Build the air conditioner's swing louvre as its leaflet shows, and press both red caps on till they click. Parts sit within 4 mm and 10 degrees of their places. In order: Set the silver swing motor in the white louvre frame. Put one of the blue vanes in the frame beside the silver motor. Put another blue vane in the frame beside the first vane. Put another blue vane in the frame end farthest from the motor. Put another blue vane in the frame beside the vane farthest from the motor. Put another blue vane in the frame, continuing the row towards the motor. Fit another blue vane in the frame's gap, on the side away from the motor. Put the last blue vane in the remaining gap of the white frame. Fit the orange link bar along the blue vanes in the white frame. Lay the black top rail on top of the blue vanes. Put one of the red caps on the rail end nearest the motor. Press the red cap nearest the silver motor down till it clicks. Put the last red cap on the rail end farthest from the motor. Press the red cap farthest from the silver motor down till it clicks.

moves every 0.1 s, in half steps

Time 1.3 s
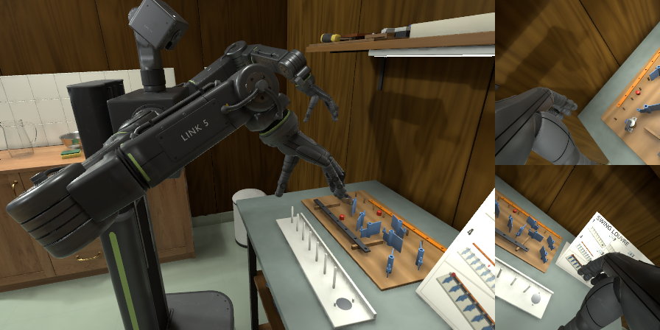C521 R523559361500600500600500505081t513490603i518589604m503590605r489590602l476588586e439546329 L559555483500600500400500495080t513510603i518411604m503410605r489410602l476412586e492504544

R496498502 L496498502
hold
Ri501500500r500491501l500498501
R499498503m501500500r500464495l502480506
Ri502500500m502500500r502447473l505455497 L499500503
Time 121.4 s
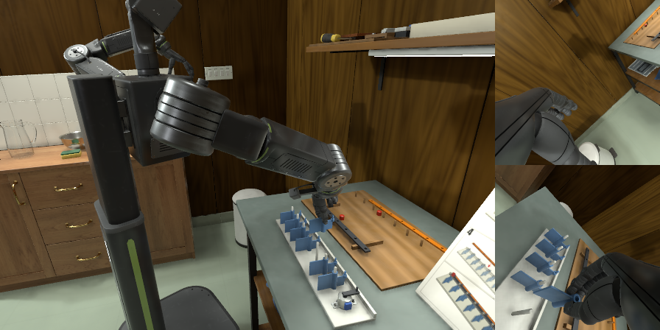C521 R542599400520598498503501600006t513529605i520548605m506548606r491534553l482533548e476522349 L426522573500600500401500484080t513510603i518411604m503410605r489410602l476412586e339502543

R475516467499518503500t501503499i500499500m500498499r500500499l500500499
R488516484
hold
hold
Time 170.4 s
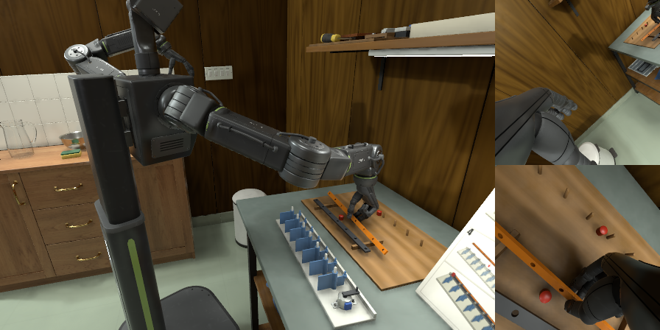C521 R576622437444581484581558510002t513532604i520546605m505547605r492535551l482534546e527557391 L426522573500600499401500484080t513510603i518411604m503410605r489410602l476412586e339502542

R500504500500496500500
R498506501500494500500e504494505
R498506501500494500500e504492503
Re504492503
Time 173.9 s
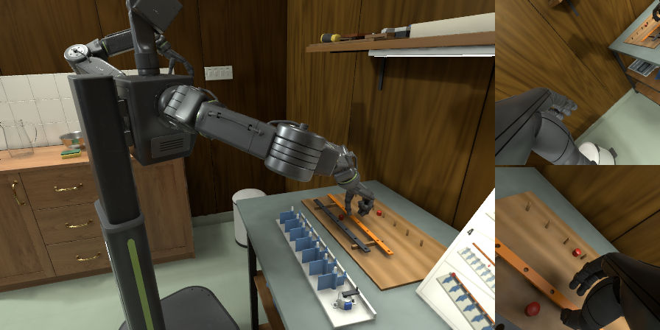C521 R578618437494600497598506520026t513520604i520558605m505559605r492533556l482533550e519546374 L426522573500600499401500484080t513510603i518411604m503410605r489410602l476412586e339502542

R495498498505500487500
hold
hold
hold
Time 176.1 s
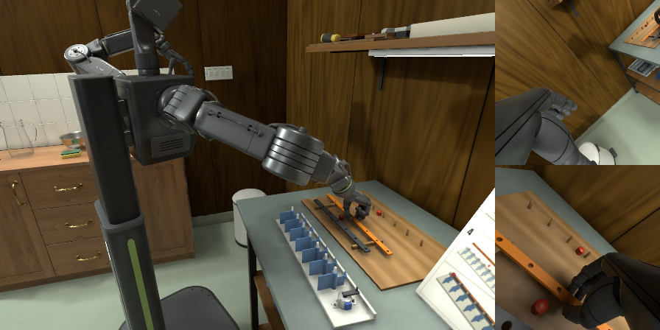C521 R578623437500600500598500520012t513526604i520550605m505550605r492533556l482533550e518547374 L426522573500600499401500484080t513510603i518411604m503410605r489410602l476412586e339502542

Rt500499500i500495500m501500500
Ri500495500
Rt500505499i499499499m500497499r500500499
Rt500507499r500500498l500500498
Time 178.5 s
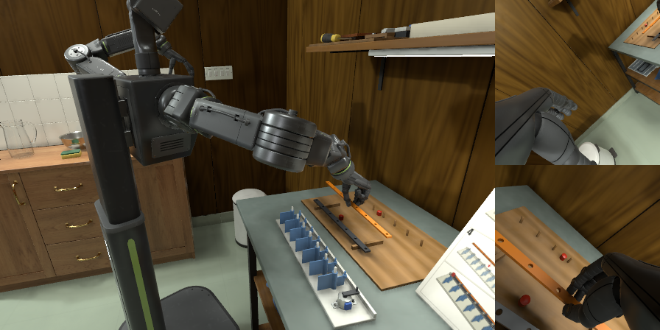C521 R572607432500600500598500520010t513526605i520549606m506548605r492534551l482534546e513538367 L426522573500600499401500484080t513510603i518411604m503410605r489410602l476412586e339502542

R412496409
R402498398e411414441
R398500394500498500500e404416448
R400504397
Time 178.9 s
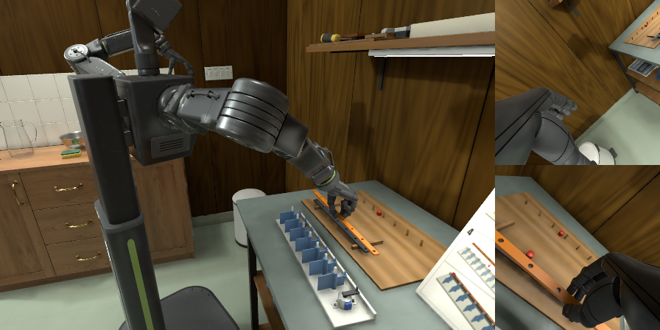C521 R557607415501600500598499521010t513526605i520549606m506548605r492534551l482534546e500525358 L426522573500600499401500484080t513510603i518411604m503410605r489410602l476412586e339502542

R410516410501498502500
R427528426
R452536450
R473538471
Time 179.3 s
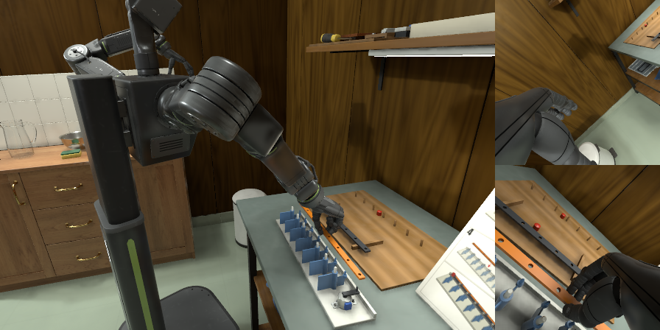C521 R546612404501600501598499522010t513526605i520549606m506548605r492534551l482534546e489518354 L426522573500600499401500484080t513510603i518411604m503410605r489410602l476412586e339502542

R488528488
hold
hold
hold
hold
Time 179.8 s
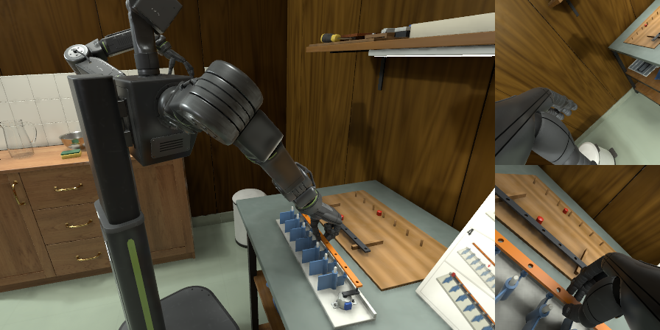C521 R545614403500600501598500522010t513526605i520549606m506548605r492534551l482534546e489519354 L426522573500600500401500484080t513510603i518411604m503410605r489410602l476412586e339502542

R500502500
R500504500503500501500
R500506500
R500504500504498500500
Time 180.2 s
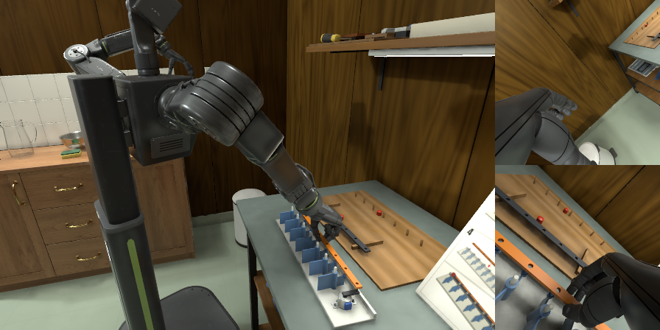C521 R545615403500600502598500522010t513526605i520549606m506548605r492534551l482534546e489519354 L426522573500600500401500484080t513510603i518411604m503410605r489410602l476412586e339502542

hold
hold
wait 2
R500500500
R500502500500502500500
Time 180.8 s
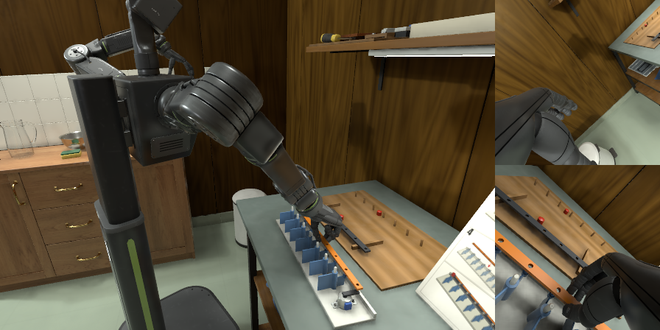C521 R545615403500600503597500522010t513526605i520549606m506548605r492534551l482534546e489519353 L426522573500600500401500484080t513510603i518411604m503410605r489410602l476412586e339502542

hold
hold
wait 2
R499498503
hold
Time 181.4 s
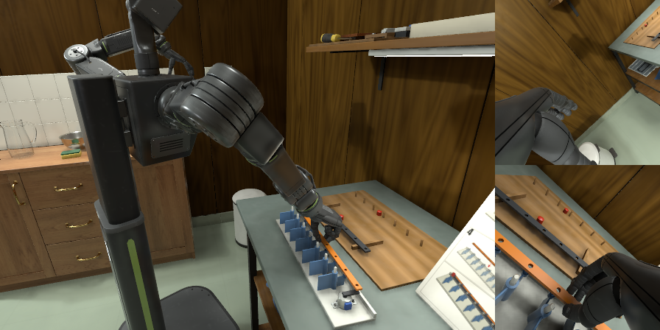C521 R545616403500600503598500522010t513526605i520549606m506548605r492534551l482534546e489520353 L426522573500600500401500484080t513510603i518411604m503410605r489410602l476412586e339502542

hold
hold
R500500500
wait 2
R499500498500498500500
hold
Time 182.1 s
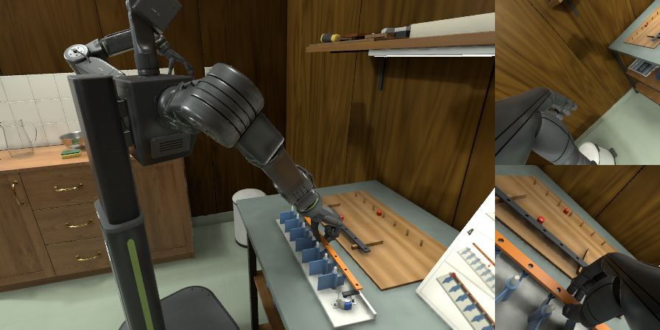C521 R545616403500600503598500522010t513526605i520549606m506548605r492534551l482534546e489520353 L426522573500600500401500484080t513510603i518411604m503410605r489410602l476412586e339502542

hold
hold
R500502500
hold
R498504501
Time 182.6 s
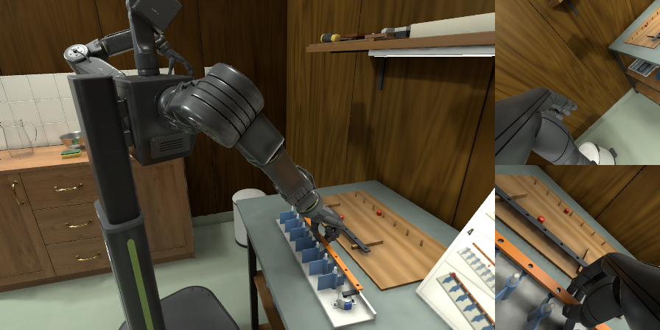C521 R545616403500600503597500522010t513526605i520549606m506548605r492534551l482534546e489520353 L426522573500600500401500484080t513510603i518411604m503410605r489410602l476412586e339502542

R498504501
hold
hold
hold
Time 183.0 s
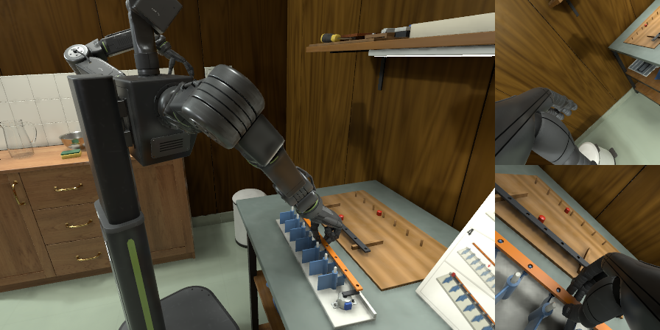C521 R545617403500600503597500522010t513526605i520549606m506548605r492534551l482534546e489520354 L426522573500600500401500484080t513510603i518411604m503410605r489410602l476412586e339502542

hold
hold
R499500498
hold
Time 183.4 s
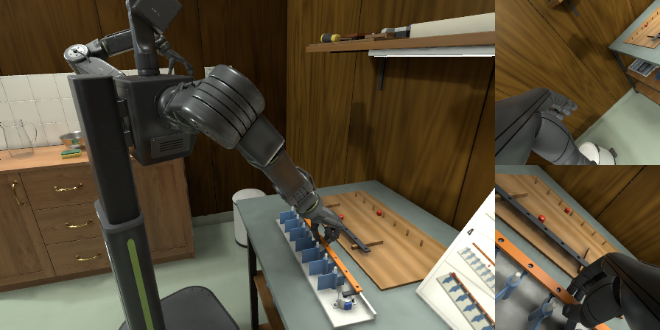C521 R545617403500600503597500522010t513526605i520549606m506548605r492534551l482534546e489520354 L426522573500600500401500484080t513510603i518411604m503410605r489410602l476412586e339502542

hold
hold
hold
R500502500
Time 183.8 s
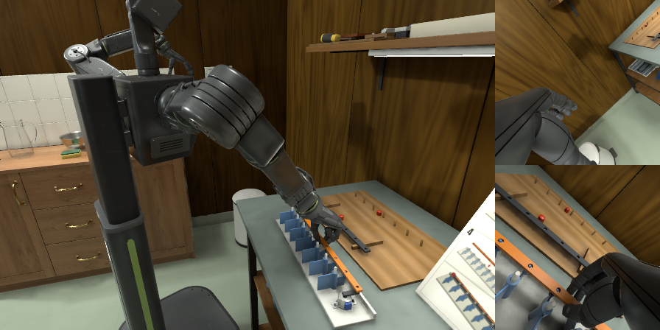C521 R545617403500600503597500522010t513526605i520549606m506548605r492534551l482534546e489520353 L426522573500600500401500484080t513510603i518411604m503410605r489410602l476412586e339502542

R500504500
R500508500
R500508500
R500506500
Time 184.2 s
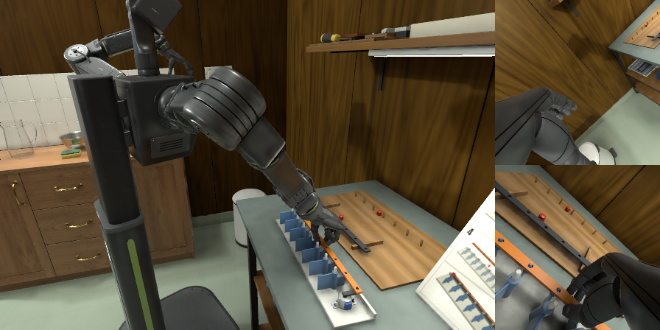C521 R545618403500600503597500522010t513526605i520549606m506548605r492534551l482534546e490521354 L426522573500600500401500484080t513510603i518411604m503410605r489410602l476412586e339502542

R500504500
R500502500500502500500
hold
hold
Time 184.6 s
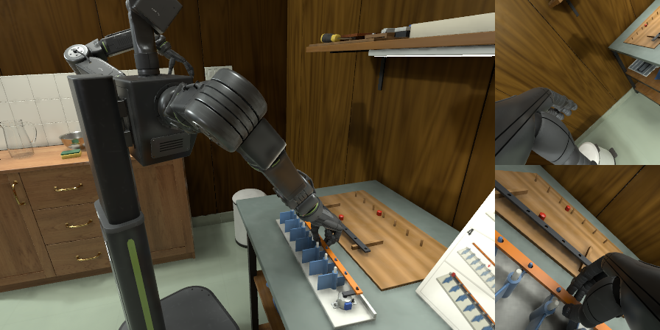C521 R545618403500600503598500522010t513526605i520549606m506548605r492534551l482534546e490522354 L426522573500600500401500484080t513510603i518411604m503410605r489410602l476412586e339502542

hold
Rt500502499i500499499m500498499
Rt501500500i500501500m500499500
Rt500499500m500501500
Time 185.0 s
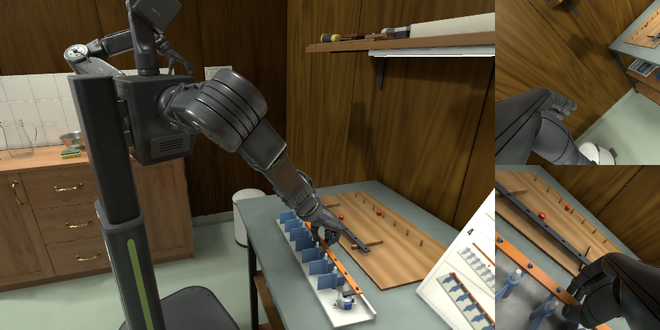C521 R545618403500600503598500522011t513525605i520549605m506548606r492534551l482534546e490522354 L426522573500600500401500484080t513510603i518411604m503410605r489410602l476412586e339502542

Rt500499500i500502500m500502500
Rt500498500i500503500m500503500
Rt500497500i500503500m500503500
Rt500494500i500508500m500509500r500500502l500500501
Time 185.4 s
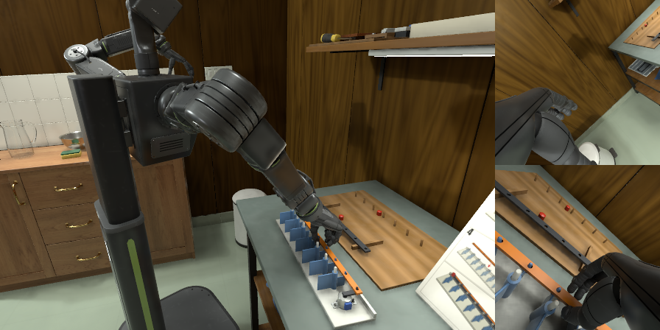C521 R545618403500600503598500522017t513522605i520553605m506552606r492534551l482534546e490522354 L426522573500600500401500484080t513510603i518411604m503410605r489410602l476412586e339502542

Rt500496500l500499502
Rt500498500l500499502
Rr500500502l500499502
hold
Rt500501500l500500501
Rr500500501l500500501
hold
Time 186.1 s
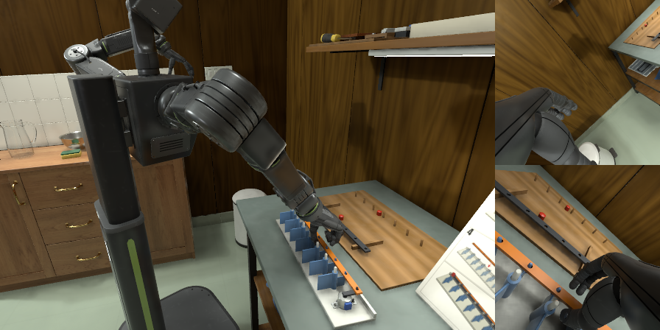C521 R545618403500600503598500522026t513520605i520559605m506559606r492534555l482533550e490522354 L426522573500600500401500484080t513510603i518411604m503410605r489410602l476412586e339502542

hold
R498480501t500498500i500501500m499501500
R499460503
R507438514i500501500
R520428533499498498500
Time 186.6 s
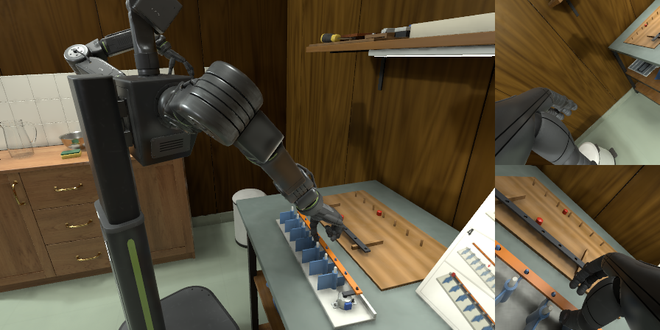C521 R545613403500600503598500522029t513518605i520560605m505560606r492534555l482533550e488518353 L426522573500600500401500484080t513510603i518411604m503410605r489410602l476412586e339502542

R542442564497498499500
R560468593
R573492611496498502500
R574504613497498499500
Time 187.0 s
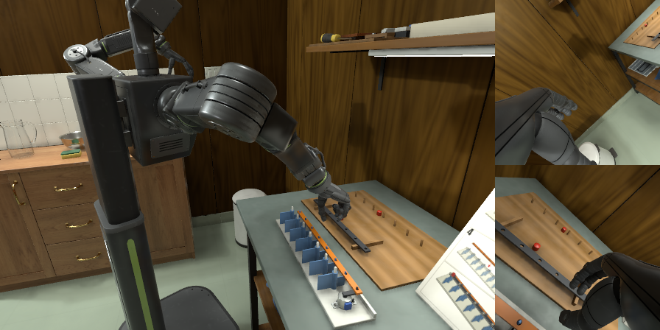C521 R554606416500600501597500523029t513518605i520560605m505560606r492534555l482533550e497521357 L426522573500600500401500484080t513510603i518411604m503410605r489410602l476412586e339502542

R566514601497498499500
R553522583
R532530553499498498500
R516536528
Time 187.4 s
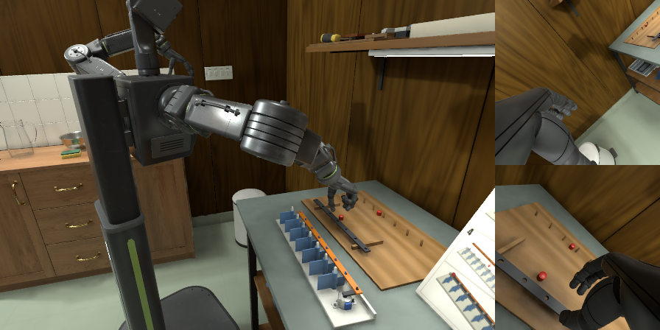C521 R563609430499600500597501523029t513518605i520560605m505560606r492534555l482533550e509534364 L426522573500600500401500484080t513510603i518411604m503410605r489410602l476412586e339502542

R504528509
hold
R499504498
R499500498
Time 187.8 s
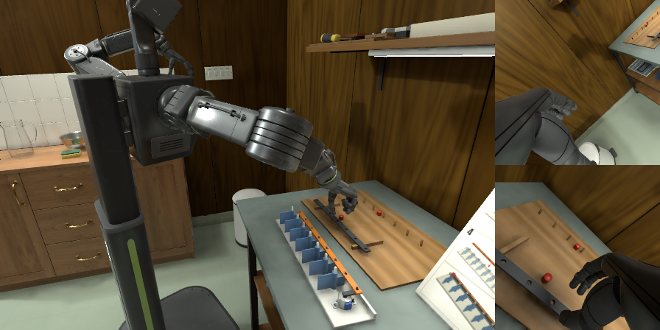C521 R564613432500600500597500524029t513518605i520560605m505560606r492534555l482533550e511537365 L426522573500600500401500484080t513510603i518411604m503410605r489410602l476412586e339502542

hold
hold
R499510498
R499522498
R499534498
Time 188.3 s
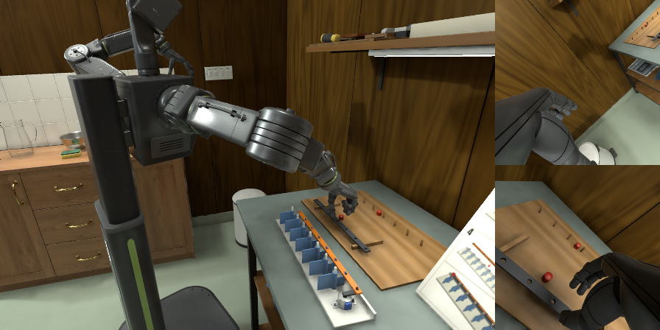C521 R565614432500600500597500524029t513518605i520560605m505560606r492534555l482533550e511537365 L426522573500600499401500484080t513510603i518411604m503410605r489410602l476412586e339502542

R499540498
R499538498
R500532500
R498522501
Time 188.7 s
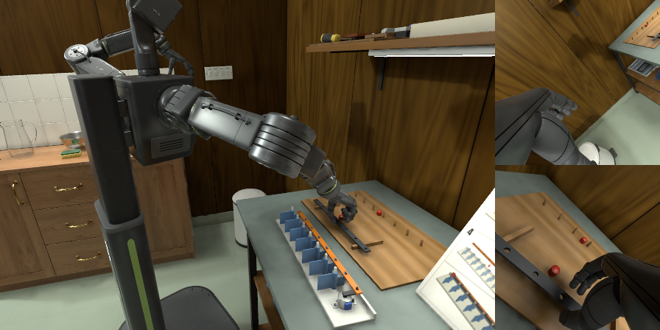C521 R565621432500600500597500524029t513518605i520560605m505560606r492534555l482533550e512540367 L426522573500600499401500484080t513510603i518411604m503410605r489410602l476412586e339502542

R497514499
hold
hold
hold
Rt500504500i500497500m500496500
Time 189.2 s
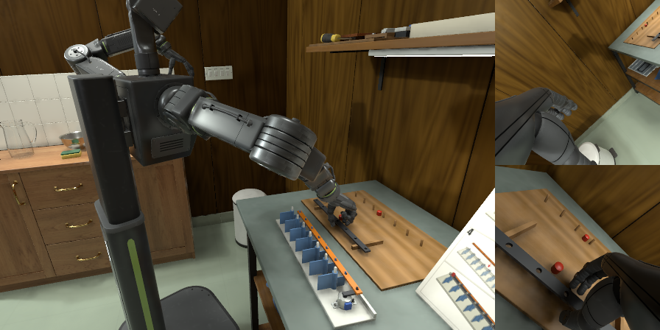C521 R565623432500600500597500524029t513518605i520560605m505560606r492534555l482533550e513541367 L426522573500600499401500484080t513510603i518411604m503410605r489410602l476412586e339502542

Rt500506500i500495500m500494500
Rt500506500i500495500
Rt500505500i500495500m500494500
Rt500505500i500495500m500494500
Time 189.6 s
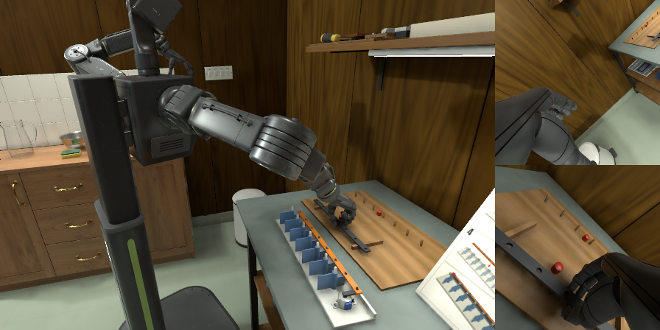C521 R565623432500600500597500524017t513525605i520554605m505554606r492534555l482533550e513541367 L426522573500600499401500484080t513510603i518411604m503410605r489410602l476412586e339502542

Rt499505500i500495500m500494500
Rt499500500i500494500m500499500
R500500500t500504499i500498500m500497499
R500498500t501508498i499498499m500496498r500500499l501500499
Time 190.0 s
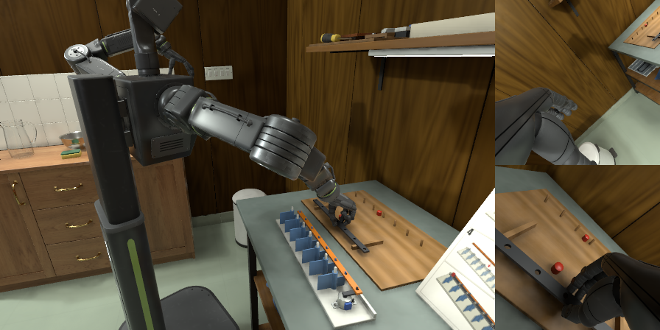C521 R565623432500600500597500524014t513524605i520550606m505551606r492534555l482533550e513541367 L426522573500600499401500484080t513510603i518411604m503410605r489410602l476412586e339502542

R500492500i499499499r500500497l501500498
R499482498t501507498
R499466498l500500498
R497452499
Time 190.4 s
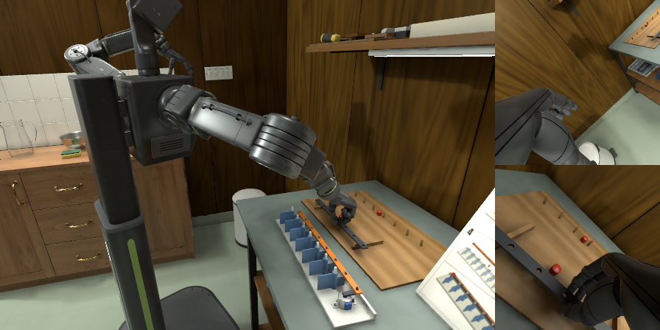C521 R565621432500600500597500524013t513526605i520552606m505550606r492534553l482533548e512540367 L426522573500600499401500484080t513510603i518411604m503410605r489410602l476412586e339502542

R497442499i500497499r499501498l500501499
R498440501
R500446500
R498458501
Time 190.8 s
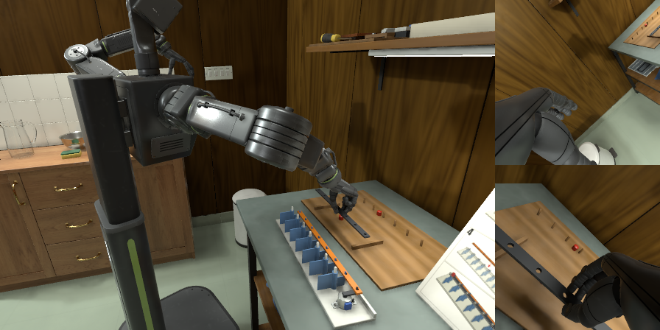C521 R565612432500600500597500524013t513526605i520551606m505550606r491535551l482534547e510536365 L426522573500600499401500484080t513510603i518411604m503410605r489410602l476412586e339502542

R497474499
hold
hold
hold
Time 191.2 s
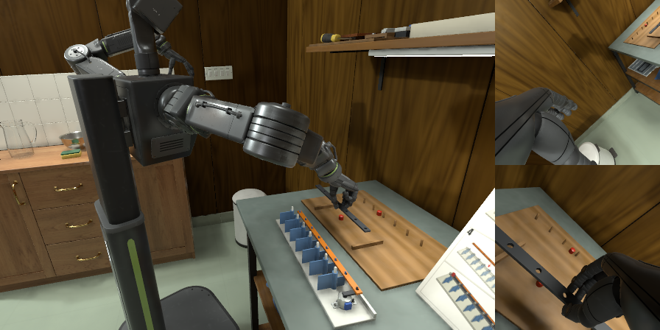C521 R565608432500600500597500524013t513526605i520551606m505550606r491535551l482534547e510534364 L426522573500600499401500484080t513510603i518411604m503410605r489410602l476412586e339502542

hold
R487494486
R470492470
R446492444500502500500
R426494425e434434461
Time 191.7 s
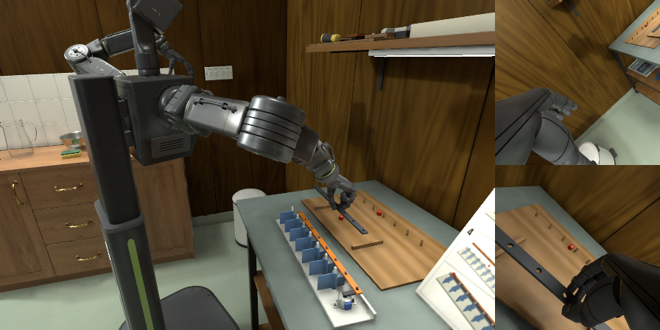C521 R561607428500600500597500524013t513526605i520551606m505550606r491535551l482534547e506530361 L426522573500600499401500484080t513510603i518411604m503410605r489410602l476412586e339502542

R410496410501502502500e418424459
R402498403
R407498407t499506499m500497499
R417500420
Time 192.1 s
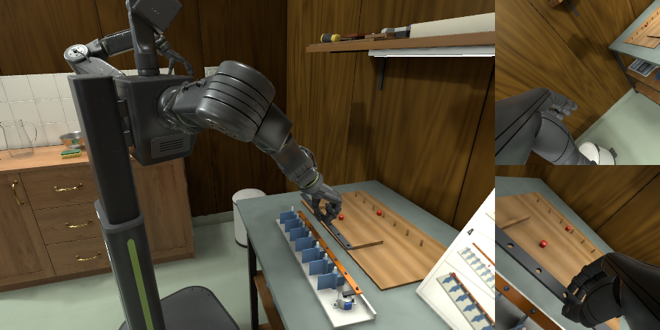C521 R546607412500600500597499523013t513526605i520551606m505550606r491535551l482534547e492518355 L426522573500600499401500484080t513510603i518411604m503410605r489410602l476412586e339502542

R440510440
R461518461502500504500
R480518481
R491510491
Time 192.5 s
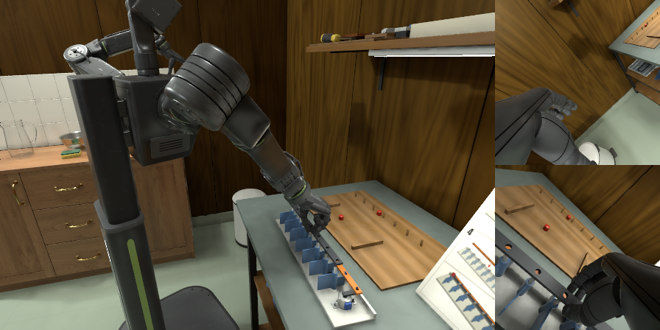C521 R538609405499600501597500523013t513526605i520551606m505551606r491535551l482534547e484513353 L426522573500600499401500484080t513510603i518411604m503410605r489410602l476412586e339502542

hold
hold
hold
R500500500499502498500
R500502500499504498500
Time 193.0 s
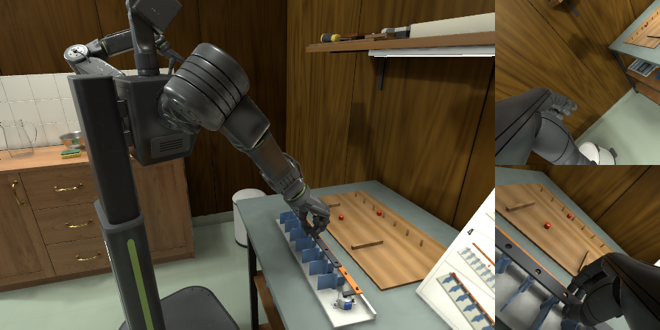C521 R537609404499600501597501523013t513526605i520551606m505551606r491535551l482534547e484513353 L426522573500600500401500484080t513510603i518411604m503410605r489410602l476412586e339502542

R500504500
R500506500
R500506500499502498500
R500506500
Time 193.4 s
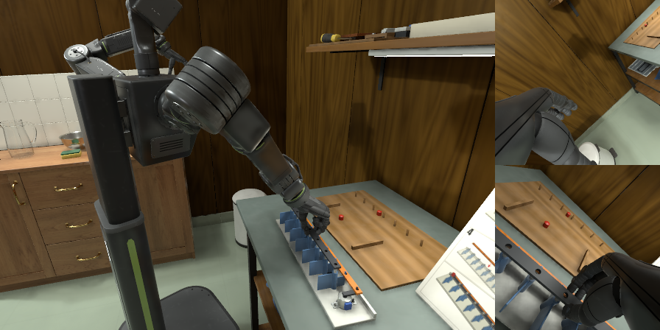C521 R537610404500600501598500521013t513526605i520551606m505551606r491535551l482534547e485515353 L426522573500600500401500484080t513510603i518411604m503410605r489410602l476412586e339502542

hold
Rt501507498
hold
hold
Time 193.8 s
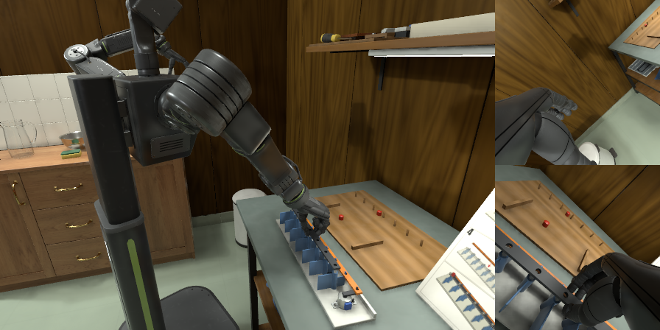C521 R537611404500600501598499521013t513526605i520551606m505551606r491535551l482534547e485515353 L426522573500600500401500484080t513510603i518411604m503410605r489410602l476412586e339502542

R501500502503500501500
hold
hold
hold
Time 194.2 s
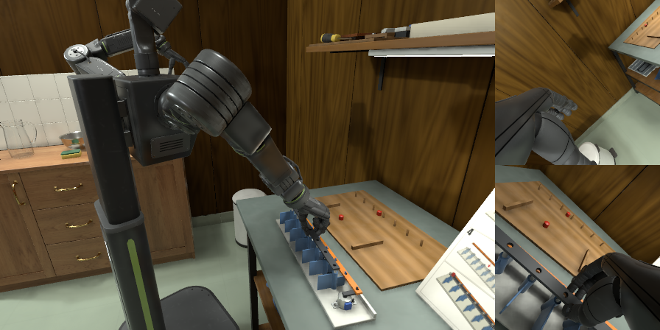C521 R538611404500600502598500521013t513526605i520551606m505551606r491535551l482534547e485515353 L426522573500600500401500484080t513510603i518411604m503410605r489410602l476412586e339502542

R500500500500498500500
R500500500500496500500
hold
R500498500502496499500
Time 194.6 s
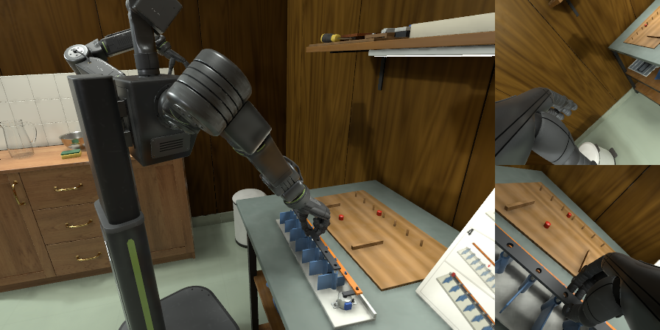C521 R538611404500600502597500522013t513526605i520551606m505551606r491535551l482534547e485515353 L426522573500600500401500484080t513510603i518411604m503410605r489410602l476412586e339502542

hold
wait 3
R499500498
hold
R497502499
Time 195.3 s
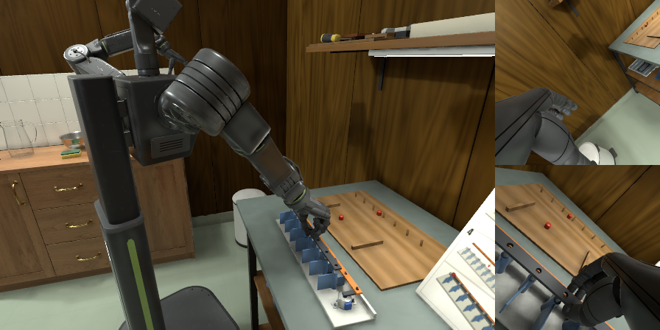C521 R538611404500600503597499523013t513526605i520551606m505551606r491535551l482534547e484515353 L426522573500600500401500484080t513510603i518411604m503410605r489410602l476412586e339502542

R498504501498500501500
R498504501
R500504500
hold
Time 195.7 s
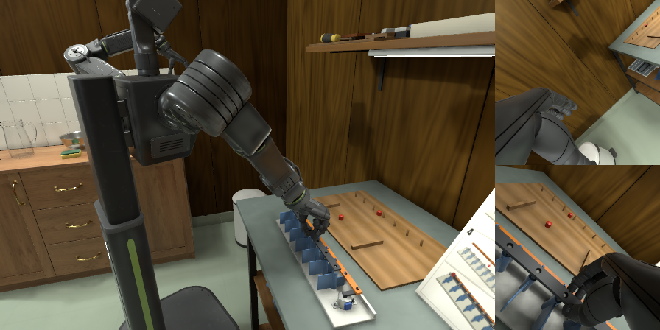C521 R538612404500600502597500523013t513526605i520551606m505551606r491535551l482534547e485515353 L426522573500600500401500484080t513510603i518411604m503410605r489410602l476412586e339502542

hold
hold
R500502500
R500504500
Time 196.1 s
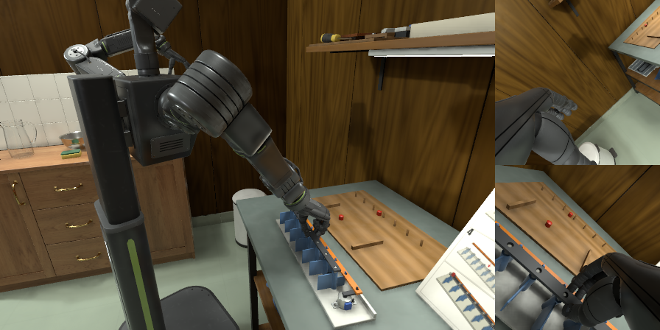C521 R538612404500600502597500523013t513526605i520551606m505551606r491535551l482534547e485516353 L426522573500600500401500484080t513510603i518411604m503410605r489410602l476412586e339502542

R500508500
R500510500499500498500
R498510501
R498510501
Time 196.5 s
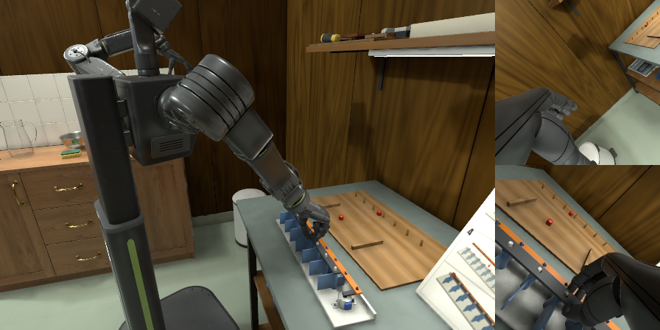C521 R538614404500600501597499523013t513526605i520551606m505551606r491535551l482534547e486517353 L426522573500600500401500484080t513510603i518411604m503410605r489410602l476412586e339502542

R500508500
R500508500
hold
hold
